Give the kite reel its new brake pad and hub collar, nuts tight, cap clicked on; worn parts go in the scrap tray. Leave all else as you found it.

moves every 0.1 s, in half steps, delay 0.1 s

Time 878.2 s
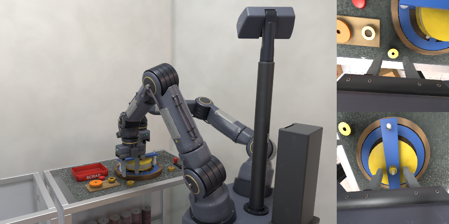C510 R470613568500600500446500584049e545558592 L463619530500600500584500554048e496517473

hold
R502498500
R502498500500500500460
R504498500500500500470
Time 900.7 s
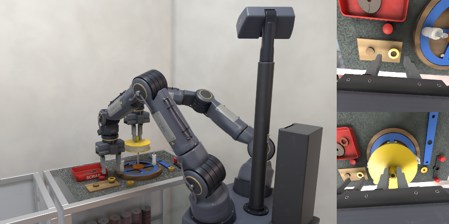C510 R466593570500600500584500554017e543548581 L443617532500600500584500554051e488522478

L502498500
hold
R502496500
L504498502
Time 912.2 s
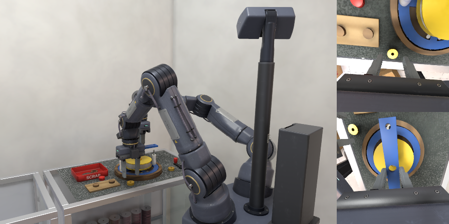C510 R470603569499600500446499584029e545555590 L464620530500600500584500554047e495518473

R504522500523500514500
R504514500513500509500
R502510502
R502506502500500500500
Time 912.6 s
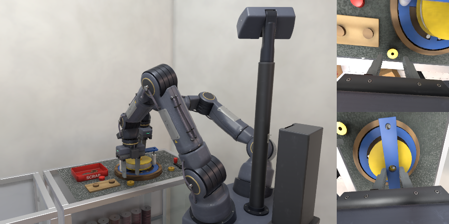C510 R470607569490598515447482583029e548552591 L464620530500600500584500554047e495518473

R502504502492500495500
R502504502485500489500
R502506502481500487500
R502504500481500487500
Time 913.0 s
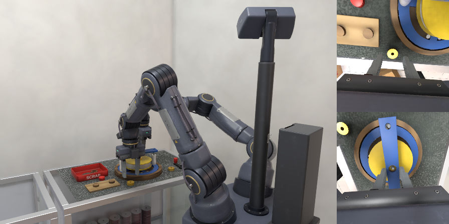C510 R470608569495600507446491584029e547553591 L464620530500600500584500554047e495518473

R502502498487500491500
R504498498
L502498498
R504498500
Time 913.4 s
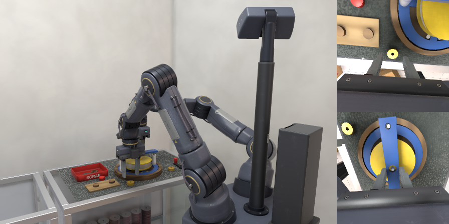C510 R470609569500600500446500584029e545556591 L464620530500600500584500554047e495518473

hold
R502504500
R502508500500502500500e496514506
R502516500e496514506
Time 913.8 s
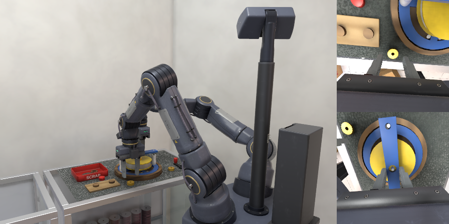C510 R470609569500600500446500584029e545557591 L464620530500600500584500554047e495518473

R502520500e498512506
R502512500
hold
hold
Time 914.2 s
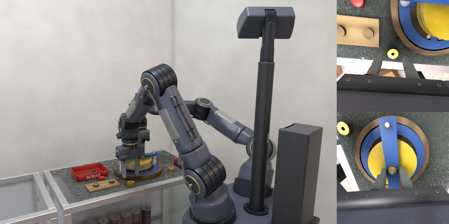C510 R470613569500600500447500585029e544559592 L464620530500600500584500554047e495517473

R504498500500500502521
hold
hold
R502500500
hold
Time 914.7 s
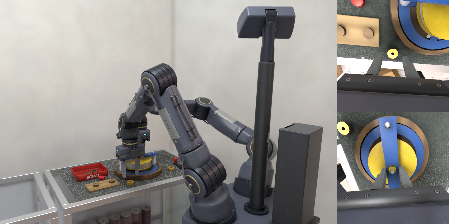C510 R470613569500600500447500585029e545559593 L464620530500600500584500554047e495517473

hold
hold
hold
R510488499500508500500
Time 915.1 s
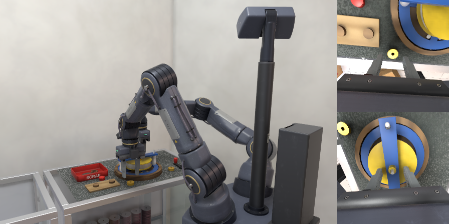C510 R470613569500600500447500585050e545559593 L464620530500600500584500554047e495517473

R522470500500522500500
R540462503500546500500
R562468504500572500500
R577478505500590500497e564458528
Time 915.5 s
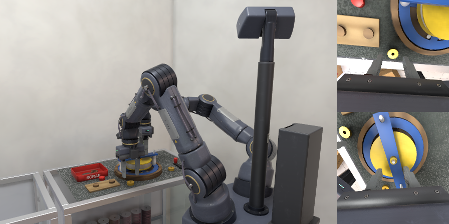C510 R475607570500600500468500595050e548554594 L464620530500600500584500554047e495517473

R584486504500598500500e572458527
R584496504498598500500e574458521
R582504504498598500500e573456511
R581524504500596498500e569460507
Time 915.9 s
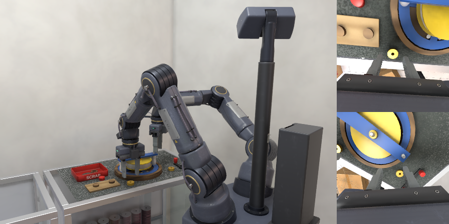C510 R492605571499600500538500593047e564545599 L464620530500600500584500554047e495517473

R574546503500590498500e558470504
R560562504500572500500e540484505
R534562502498540500500
R514548499498516500500
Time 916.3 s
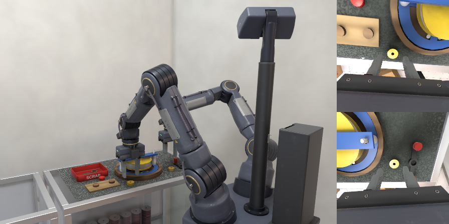C510 R506616572500600501582500557047e576538600 L464620530500600500584500554047e495518473

R504522500
hold
hold
hold
hold
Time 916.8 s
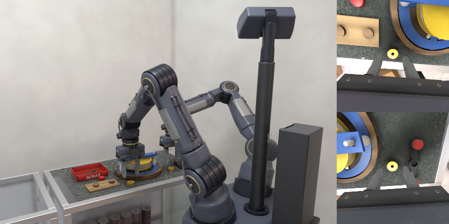C510 R507620572500600500584500554047e576539601 L464620530500600500584500554047e495518473

hold
R500500498
hold
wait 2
R502524498 L502526500
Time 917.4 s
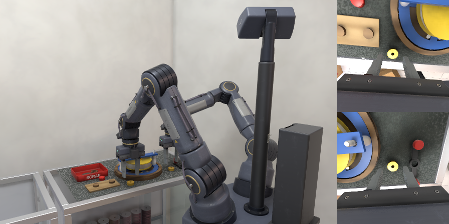C510 R507621572500600500584500554047e576539601 L464620530500600500584500554047e495518473

R502548498 L502548500
R502546498 L500546500
R502526498500500500460 L500526498500500500460
R504510498500502500460 L502512498500500500460
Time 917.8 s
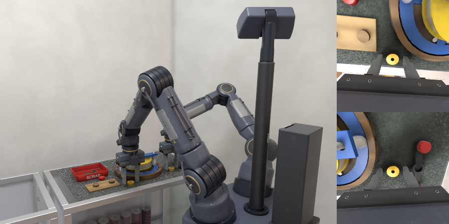C510 R507628572500600500584500554047e573542602 L464628530500600500584500554047e492519476

R502502498500502500460 L504504498500500500460
L502500500
R502500500500500500460
L502498500500500500465
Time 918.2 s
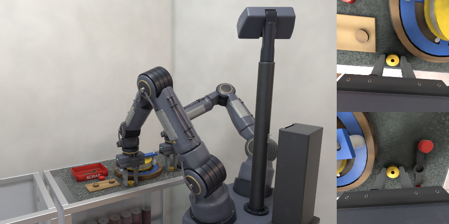C510 R507629571500600500584500554029e573542602 L464630530500600500584500554029e491520477

hold
hold
R502498500 L502496500
R502492500e502504504 L502490500
R500480500500496500500e504500502 L500482500502496502500
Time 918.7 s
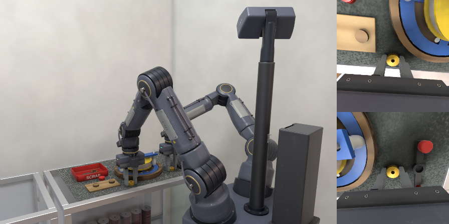C510 R507629572500600500584500554029e573542602 L464629530500600500584500554028e491520477

R496456498500476500500e508494499 L498474504500476502500
R490434499502452502500e508494499 L495466510500452500500
R482436501502424502500 L489462521500426500500
R478448504500404500500 L486462525500406500500
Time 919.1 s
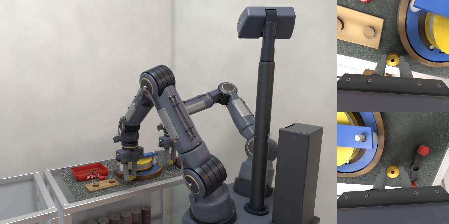C510 R505619572499600500569500572029e574541602 L463624532500600500569500573028e493518476

R476460504500396498500e481526511 L486464527500396500500
R476466504500396500500e477530512 L486466527500394500500
R476474502500394500500e475530510 L488470527500394500500
R476476502500394500500e472528508 L488472527500396500500
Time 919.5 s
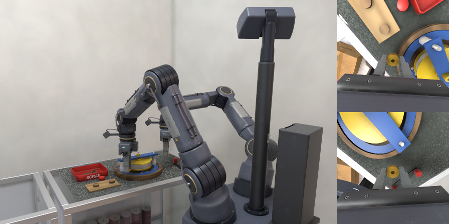C510 R499611573500600500500500600029e571546604 L459616538500600500500500600028e496518480

R474478502502394500500e472528504 L486472527500394500500
R474480502500392502500e472528502 L484470527500392502500
R476484502500394502500e472528502 L486472527500394502500
R476484502500392500500e472526500 L486470529500394500500
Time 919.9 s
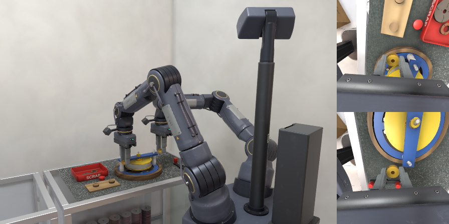C510 R494607573500600499430500572029e566551605 L456611544500600500430500571028e499518487

R476484502502392500500e470526496 L486472529500394500500
R476486502502398500500e472524496 L486474525500398500500
R480488501500414502500 L489478521500414502500
R486492501500436502500 L493482517500436502500
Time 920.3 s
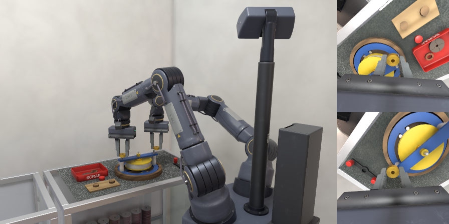C510 R488604574500600500400500504029e560557605 L452605550500600499400500504028e501519494

R494496500500464500500 L499490508500464500500
hold
hold
hold
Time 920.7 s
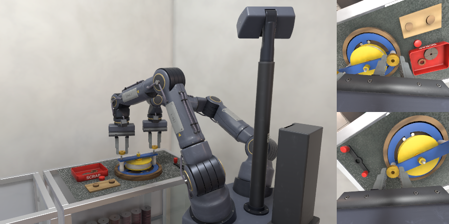C510 R487604574500600500402500482029e558558604 L452604551500600499402500482028e503519498

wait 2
R497500520 L495502520
R495504536 L491504537
R496510530 L494510530
R499512512 L501510510
